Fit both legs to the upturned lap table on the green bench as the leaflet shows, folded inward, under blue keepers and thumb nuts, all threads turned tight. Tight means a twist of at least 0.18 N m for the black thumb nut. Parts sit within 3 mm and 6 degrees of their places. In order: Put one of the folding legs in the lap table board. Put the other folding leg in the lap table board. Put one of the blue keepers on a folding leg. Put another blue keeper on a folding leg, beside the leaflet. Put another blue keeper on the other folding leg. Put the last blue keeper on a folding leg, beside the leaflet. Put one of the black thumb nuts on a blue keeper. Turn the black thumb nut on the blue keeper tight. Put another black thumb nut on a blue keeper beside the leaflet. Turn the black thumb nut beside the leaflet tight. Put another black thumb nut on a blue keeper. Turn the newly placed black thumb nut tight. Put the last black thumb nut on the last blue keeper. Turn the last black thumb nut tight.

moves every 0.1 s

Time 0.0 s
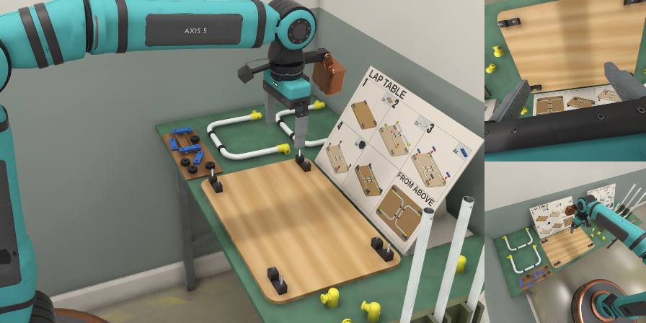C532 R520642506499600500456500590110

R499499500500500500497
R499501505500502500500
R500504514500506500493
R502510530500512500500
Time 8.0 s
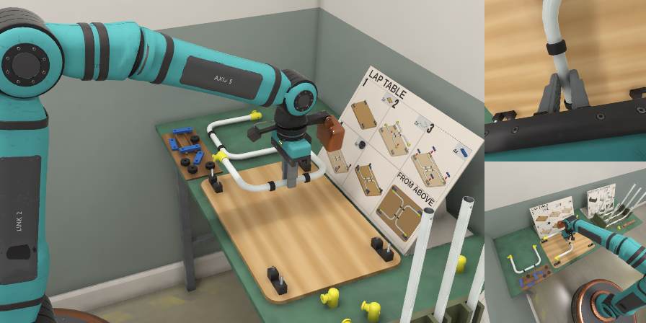C532 R525684520500600500463500593015

hold
hold
hold
R499498500
R499498501
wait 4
R499505500
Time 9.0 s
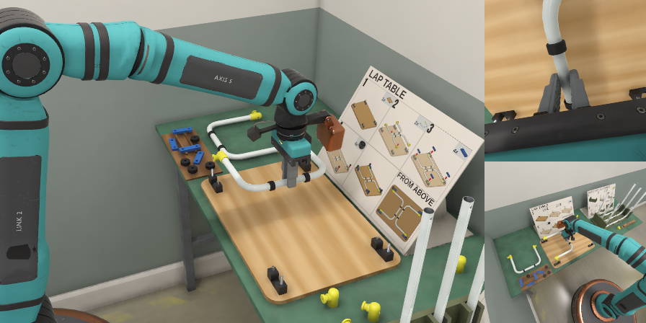C532 R525684521500600500463500593015

R499513500
R499526500
R499537500
R499542500
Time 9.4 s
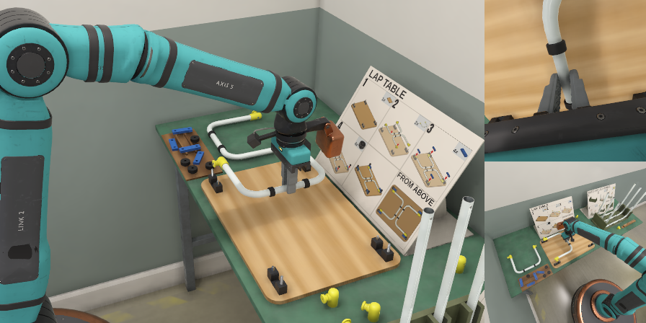C532 R525690521500600500463500593015

R499542500
R499534499
R499526499500500500514
hold
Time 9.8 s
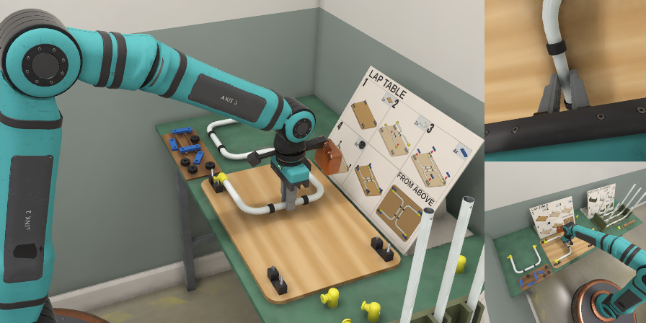C532 R525702521500600500463500593018

R499508500
hold
hold
hold
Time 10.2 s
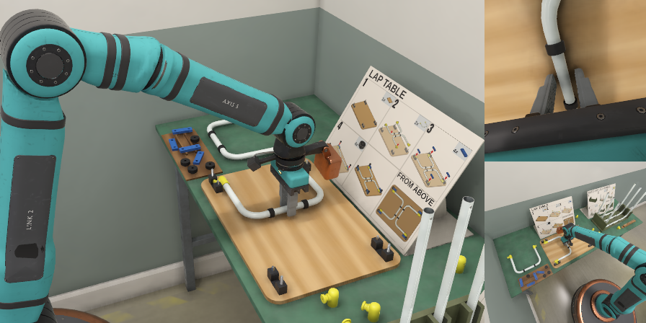C532 R525704521499600500463500593029

hold
R500489499
R500478500
R499458502500499499500
R495445508500496499500
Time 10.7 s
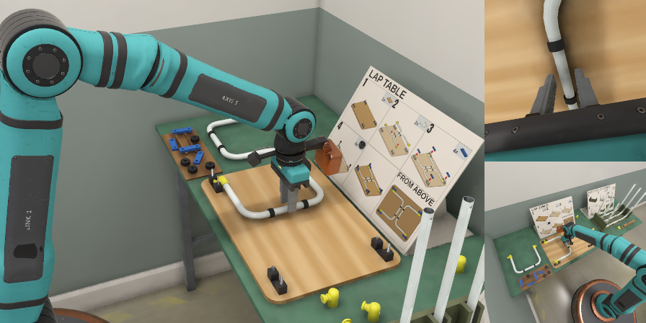C532 R525700521500600500463500593029

R484448527500486499500
R473461548500475500500
R463478566500465500500
R458490577500460501500
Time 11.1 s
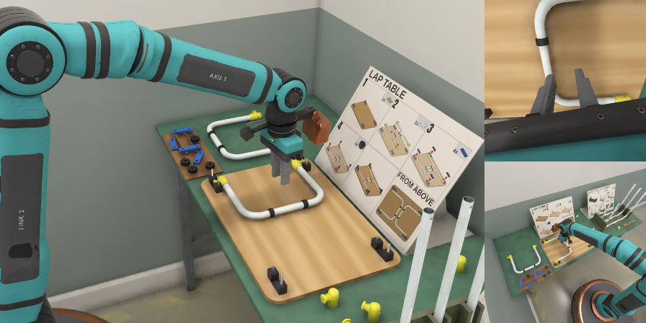C532 R519686531500600500446501584029

R455497581500458500500
R454499582500457501500
R453501583500456500500
R453501583501456501500
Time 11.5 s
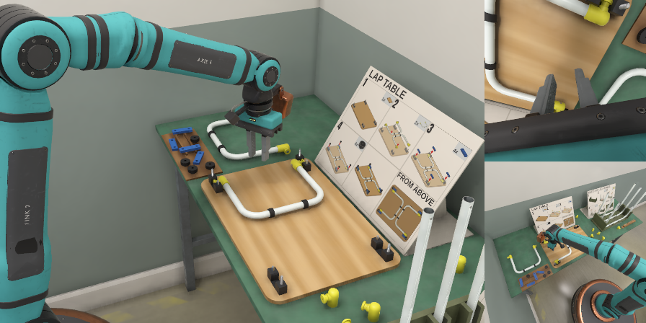C532 R506686555501600499415501553029

R453501583501456501500
R454501583501456501500
R454501583501456501500
R454501582501457500500
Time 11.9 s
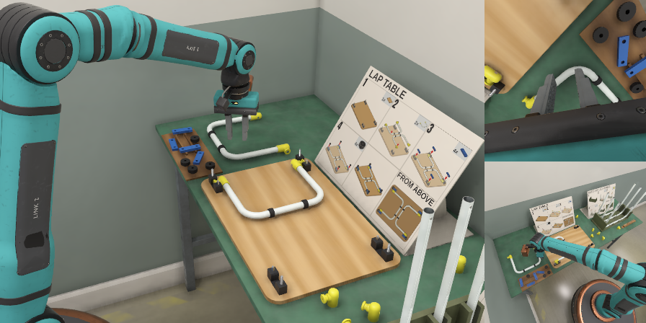C532 R492686580500600499401501511029

R456503578501459500500
R460506570500463500500
R471512552500473501500
R481517533500483501500
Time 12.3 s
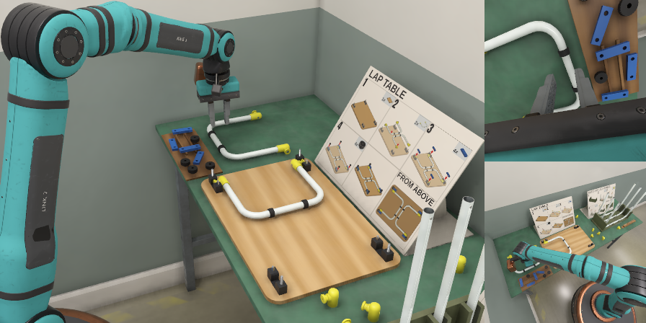C532 R480688602501600499404501472029

R491516516501491501500
hold
hold
R499500500
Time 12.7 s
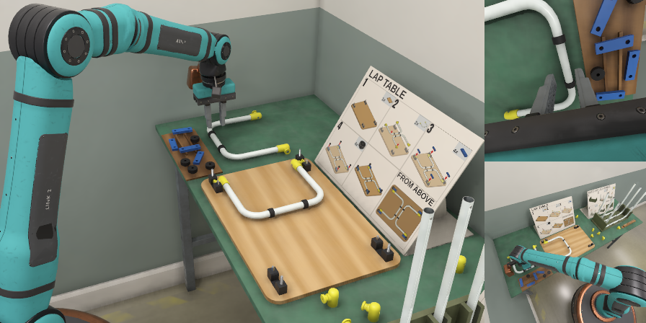C532 R478692606500600500407500464029

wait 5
R500498498
hold
hold
R500508499
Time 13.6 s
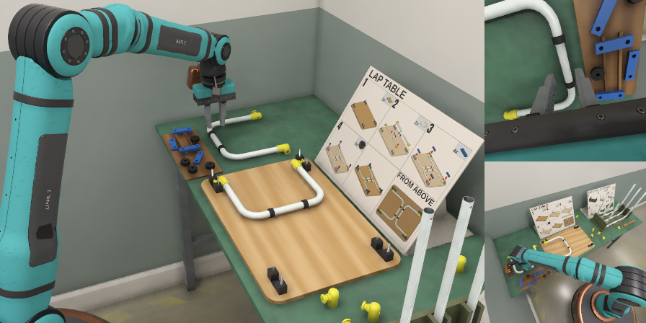C532 R478692606500600500407500464029

R501519499
R501530500
R501535500
R500533499
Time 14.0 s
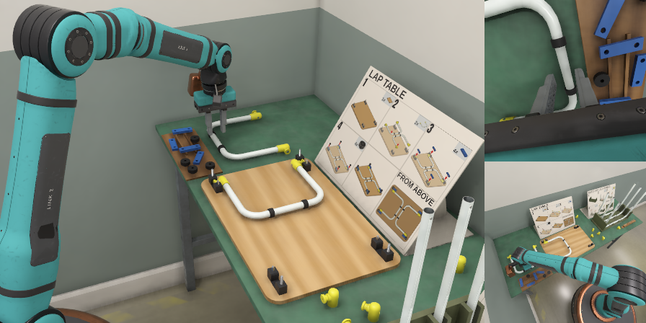C532 R478699606500600500407500464029

R500529499
R499520499
R500510499
hold
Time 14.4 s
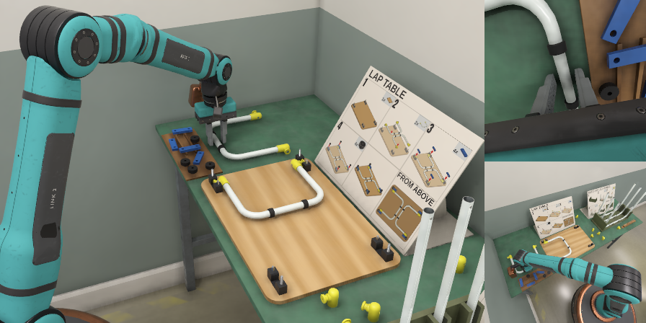C532 R478707606500600500407500464029

R500499499500500500471
hold
hold
R499499499
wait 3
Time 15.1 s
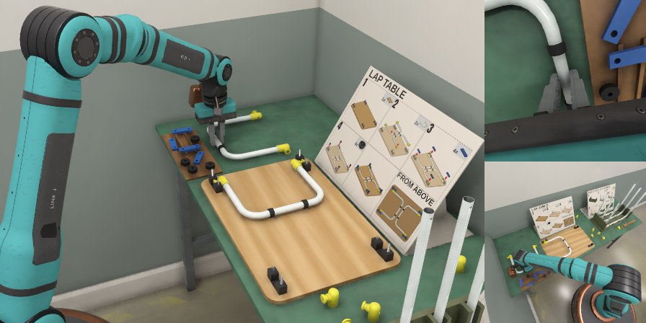C532 R478707606500600500407500464015

R500488499
R500475499
R501453498
R503437493500503499500
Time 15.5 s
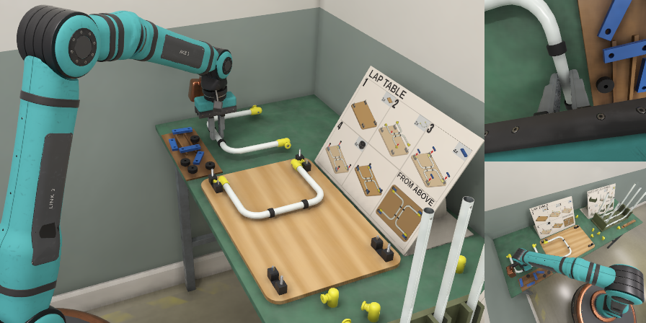C532 R478700606500600500407500464015

R512438475500511499500
R522451455500521500500
R532469437500529500500
R537484427500533500500
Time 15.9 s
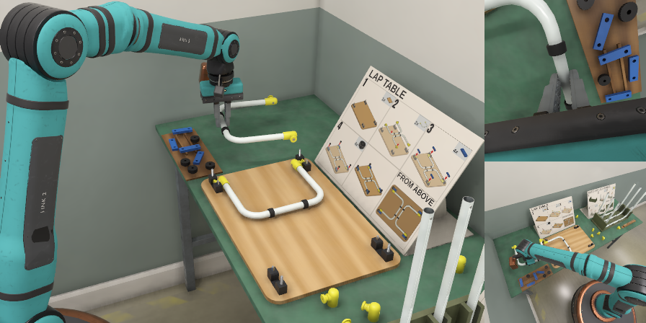C532 R485686594499600500401499484015

R539492423500535499500
R540496421500536499500
R540497420500536499500
R540498420500537499500
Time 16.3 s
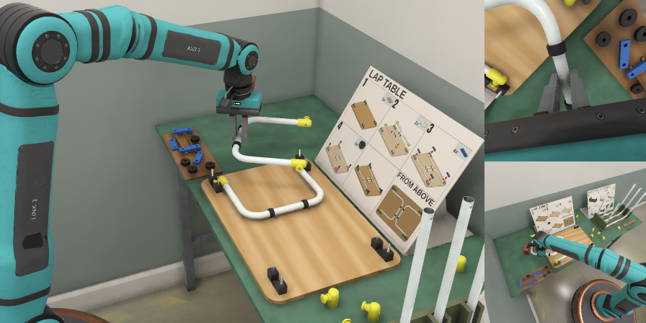C532 R497685571499600500402499521015

R540498420500537499500
R541498420500537499500
R541498420499537499500
R541498420499536499500
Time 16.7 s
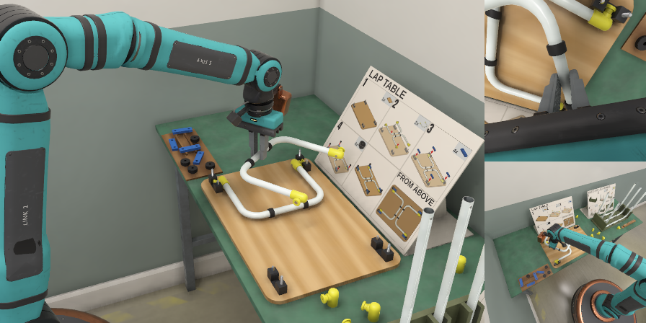C532 R509684548500600501417499556015

R541498420499536500500
R540498420499536500500
R539498423499535499500
R536498428499533499500
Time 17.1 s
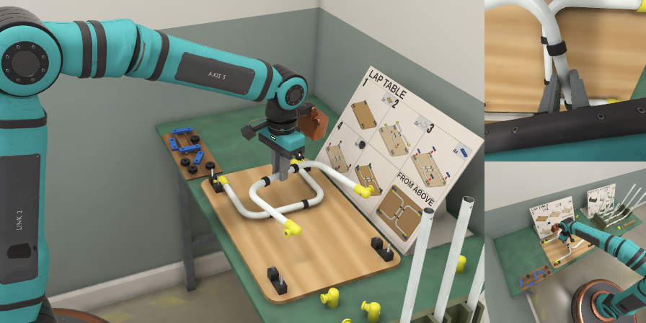C532 R521684525499600501443499582015

R529498441499527499500
R522498456499520499500
R513499473499512499500
R507499486
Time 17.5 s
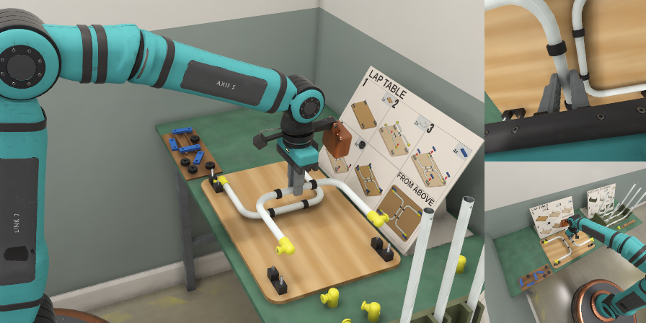C532 R528684512500600501462499592015

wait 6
R499499500
hold
hold
R499505500
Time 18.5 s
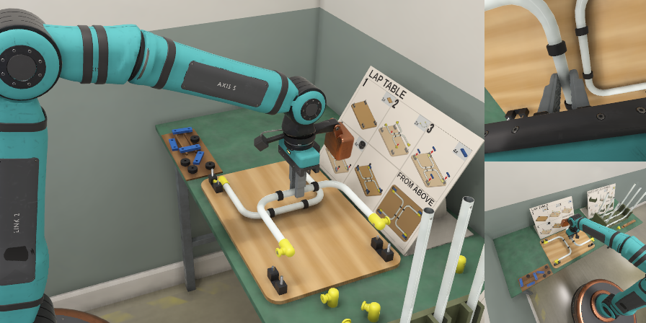C532 R528684511500600500463500593015

R499513500
R499526500
R499536500
R499541500
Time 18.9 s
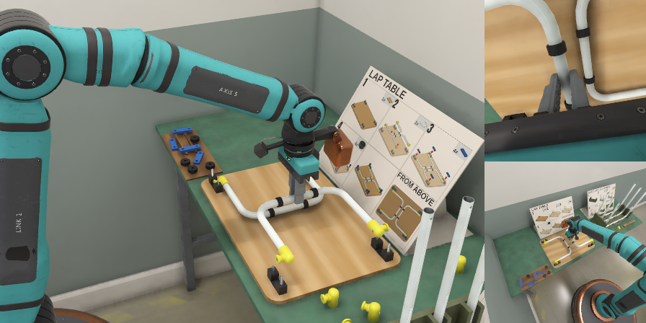C532 R528690511500600500463500593015

R499541500
R498534500
R499525500500500500514
R499515499
